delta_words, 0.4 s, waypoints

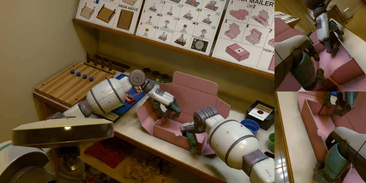R 239 1024 1016, 4 99 -16, -20 17 96, 26, tips 24 26 133, 25 90 135, 9 54 93. L 163 962 1162, 35 93 -4, -82 33 46, 15, tips 24 -34 133, 25 -84 135, 9 -54 92. Base. Camera 1852, 0 57 82, 100 0 0

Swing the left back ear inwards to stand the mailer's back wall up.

R down 16 away 1 tipnear 2 open 9t500501500i497518505m500500500 L right 2 down 20 near 13 tipnear 1 open 3t501504502i500500500m500500500 B500500500
